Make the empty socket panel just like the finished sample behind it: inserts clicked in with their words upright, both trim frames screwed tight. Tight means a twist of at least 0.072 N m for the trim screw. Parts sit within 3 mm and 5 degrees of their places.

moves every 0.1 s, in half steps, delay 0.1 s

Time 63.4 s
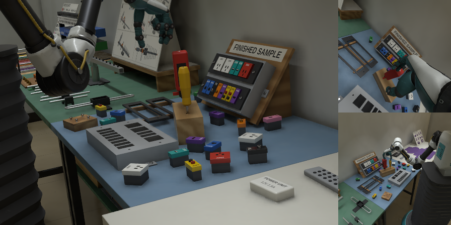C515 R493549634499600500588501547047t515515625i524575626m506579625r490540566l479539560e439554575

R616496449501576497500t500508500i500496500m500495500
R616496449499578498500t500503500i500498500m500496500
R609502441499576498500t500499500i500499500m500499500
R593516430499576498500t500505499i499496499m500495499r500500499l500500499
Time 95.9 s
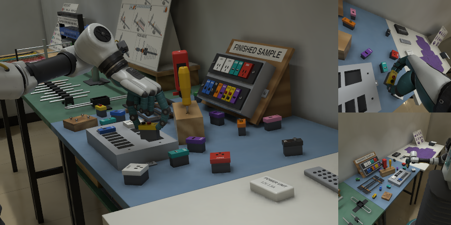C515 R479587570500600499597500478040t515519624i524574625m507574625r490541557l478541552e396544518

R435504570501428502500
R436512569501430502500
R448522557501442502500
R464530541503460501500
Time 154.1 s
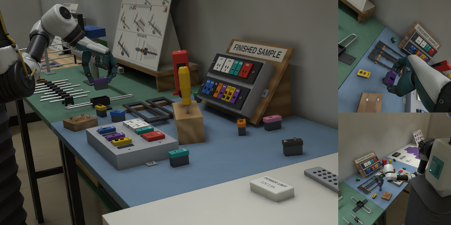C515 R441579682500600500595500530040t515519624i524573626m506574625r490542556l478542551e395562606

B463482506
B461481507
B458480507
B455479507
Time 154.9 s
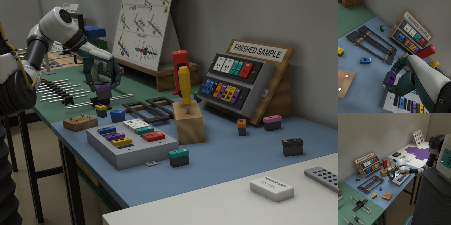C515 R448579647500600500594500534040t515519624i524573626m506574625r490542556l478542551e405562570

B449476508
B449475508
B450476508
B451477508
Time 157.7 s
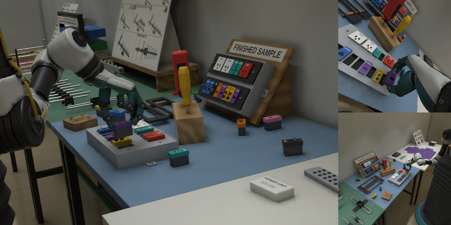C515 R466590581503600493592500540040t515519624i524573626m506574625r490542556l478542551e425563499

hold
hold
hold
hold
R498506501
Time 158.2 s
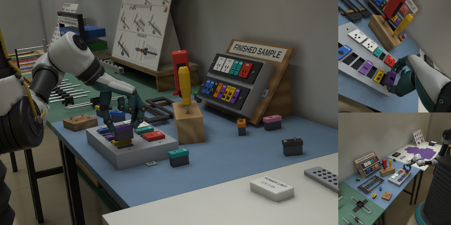C515 R466591581503600494592500540040t515519624i524573626m506574625r490542556l478542551e425563499

R498514501
R498518501501502502500
R498518501
R498514501
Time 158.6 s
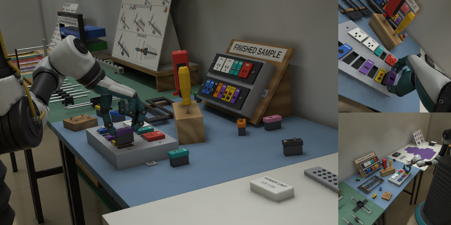C515 R466594581502600494592501539040t515519624i524573626m506574625r490542556l478542551e425563498

R498514501
R498524501
R498534501
R497524499
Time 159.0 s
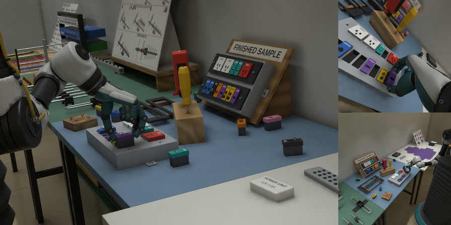C515 R466599581502600494592501539040t515519624i524573626m506574625r490542556l478542551e424563497

R498508501
hold
hold
R498500501t500509498i499495499m500496499
Rt500501500i500501500m500500501
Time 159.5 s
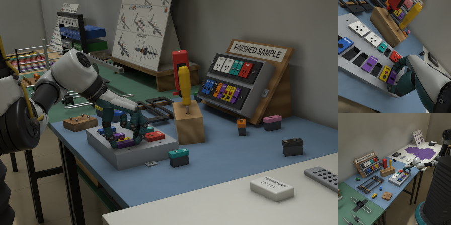C515 R466601581502600494592500539040t515518624i524573626m506574625r490542556l478542551e424563497

R498498501t500498500i500502500m500502500
R498492501t500497500i500505500m500504500
R498474501t500494500i500509500m500508499r500499502l500499501
R496458500m500506500r500499506l501498505
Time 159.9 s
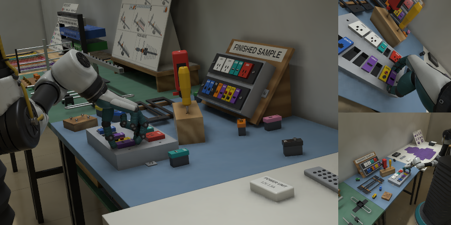C515 R466600581502600494592501539047t514515624i523577626m506577625r490542556l478542551e424563497

R482466494500500507500t501497500i500504500r500499505l500499503
R468484489501500513500l501499505
R461498486500500516500i500499500r500500502l500500503
R462502488502500515500l500500502
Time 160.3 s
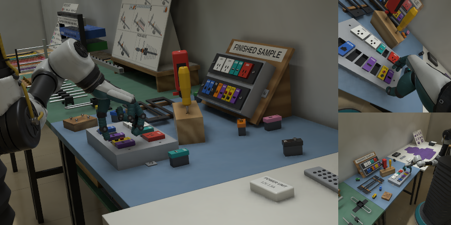C515 R463595580498600495592504539056t515511624i523583626m506582625r490541561l478541555e423563496

R474510492502500511500t500501500r500500502l500500502
R489516497r500500502
R497524499498500501500r500500502
R498526501r500500502l501499501
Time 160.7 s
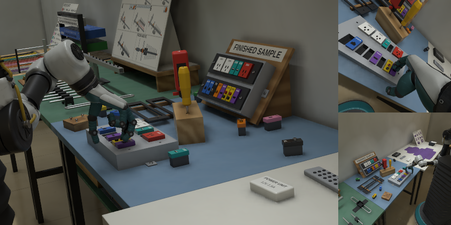C515 R458597578490599496591510540054t515512624i523581625m506581625r490541564l478540558e421563494

R497526499
R496524498m500503501
Ri501503501m500504501
Ri501504501
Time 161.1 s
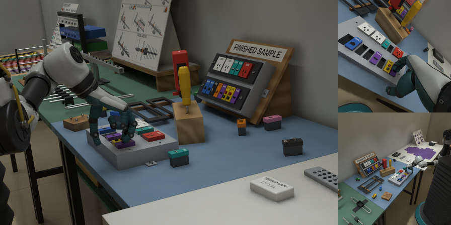C515 R458598579493600497591508540052t515512624i523579625m506579624r490540565l479539559e420563494

Rm500505501
R493508497t500499500i502506501m500507502
R495482499i502507501
R505462497496500505500m501506501
R525448494498500501500i500501500m500502500
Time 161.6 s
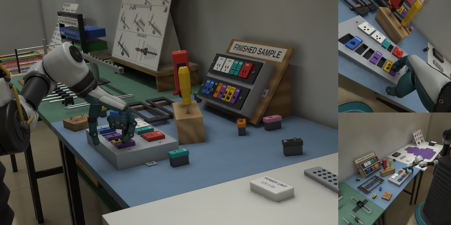C515 R458597578491600496591510539057t515512624i524583626m506584626r490540565l479539559e420563494

R551456483501502497500i499498500m500498499
R581470475503502493500i499497499m500497499
R602484468502502492500i499498500
R615496466502502492500
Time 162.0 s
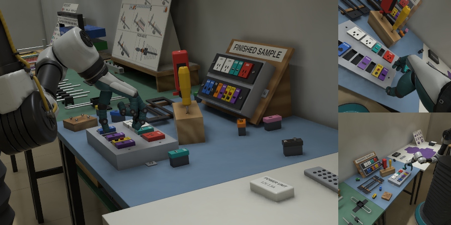C515 R471589575494600497592507539057t515511624i524583625m506583625r490540566l479539559e446556487

R615510466504502491500m500499500
R602532471505502492500
R582550476503502493500
R547550488
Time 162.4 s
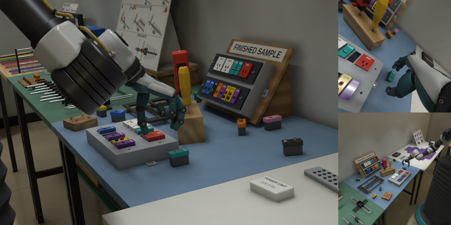C515 R493594568498600499593502537057t515511624i523583626m507582625r490540566l479539559e470537478

R519540496
R503522501
hold
hold
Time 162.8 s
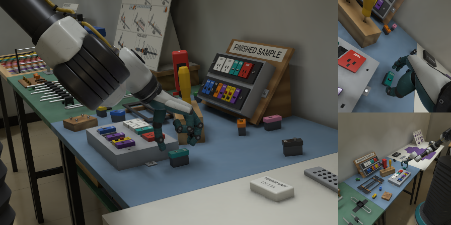C515 R498601567499600499593501537056t515511624i523583626m507582625r490540566l479539559e467539478

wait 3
R499498503
R501498502
hold
hold
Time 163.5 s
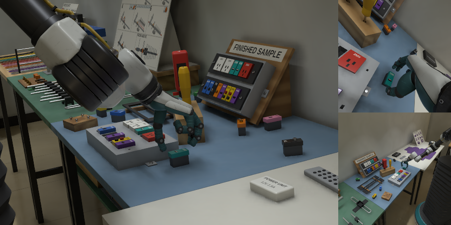C515 R498601567500600500593500537056t515511624i523583626m507582625r490540566l479539559e467539478

hold
R497504502
R497512502502498499500
R497518502
R496518500
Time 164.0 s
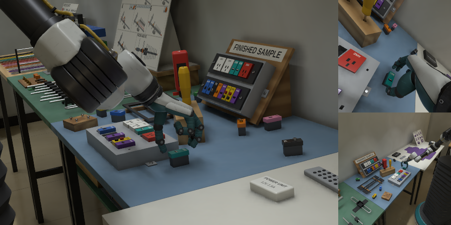C515 R498603567500600500593500538056t515511624i523583626m507582625r490540566l479539559e465541478

R497510502
hold
hold
R498498501
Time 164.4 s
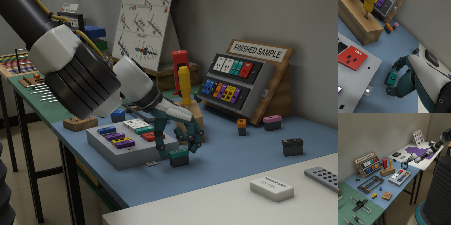C515 R498605567500600500593500538056t515511624i523583626m507582625r490540566l479539559e464542478

hold
Rt500512500i500489500m500488500
hold
Rt500501500i500500499m500499500
Rt500505499i500499499m500499499
Rt501512498i500496499m499496498r500500497l500500497
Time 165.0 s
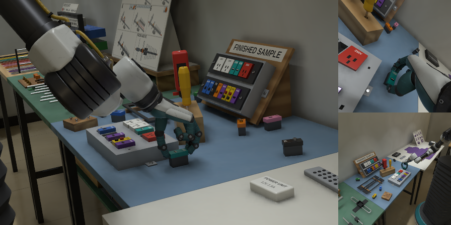C515 R498605567500600500593500538045t515517625i523577625m507576625r490540566l479539559e464542478

Rt501518497i499491499m499492498l501500497
R499486503t501516497m500492498r500500497
R499466503t501516497i499490499m500491498r500500497l501501498
R492440514l501500498
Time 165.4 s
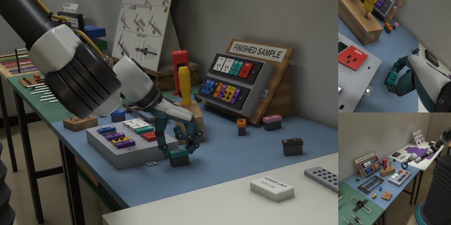C515 R498604567500600500593500538040t515520624i523575625m506575625r490540562l479539557e466540477

R481418530r500500497l500500498
R469420556r500501497l500500498
R455448581499498498500
R445474599r500501498l500501498
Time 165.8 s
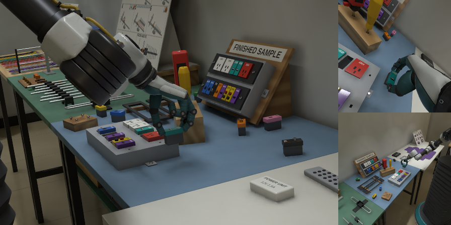C515 R495591572500600501593499538040t515520624i523575626m506574625r490540559l479540554e469539481

R436492611
R437500615498498501500
R446512593t500517496r500501499l500501499
R466520560500498500500
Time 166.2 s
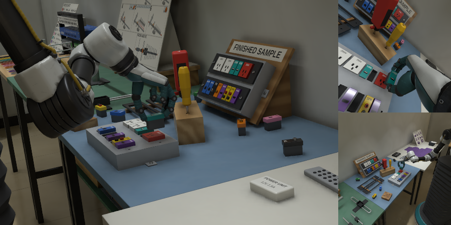C515 R482588596500600500592500539040t515520624i523575626m506574625r490541557l478541552e440560512

R483516526
R494504509r500501499
R497498499502500499500
hold
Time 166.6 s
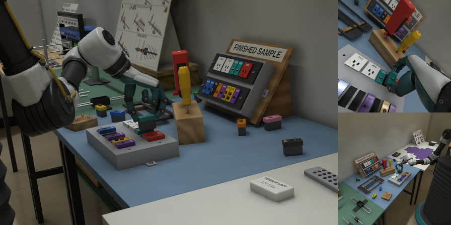C515 R479591602500600500592500540040t514520624i523575626m506575625r490543556l478542551e436560516

hold
hold
hold
R498496497
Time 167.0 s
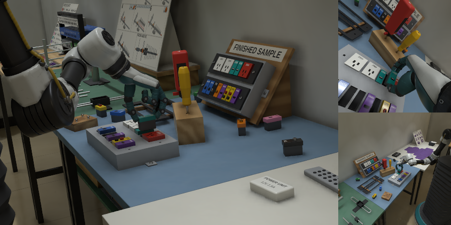C515 R479591602500600500592500540040t514520624i523575626m506575625r490543556l478542551e436560515

hold
hold
Rt502517497
hold
hold
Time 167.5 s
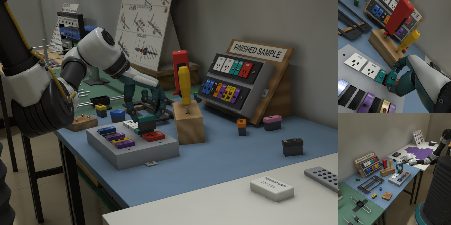C515 R479591601500600500592500540040t515520624i523575626m506574625r490543556l478542551e436560515

R500506500505500501500
R499514498509498504500
R499516498
R499510498504500500500
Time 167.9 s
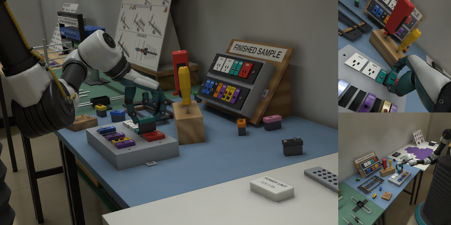C515 R479593601499600504591500541040t515519624i523575626m506574625r490543556l478542551e437560512

R497510499
R497512499
R498522501500500500500
R498534501
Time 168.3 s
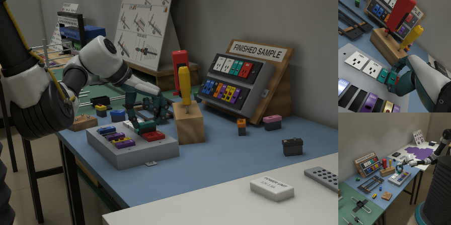C515 R479596601499600505592499540040t515519624i523575626m506574625r490543556l478542551e436561512

R497526499
hold
hold
R498498501t501513498i500493499m500494499
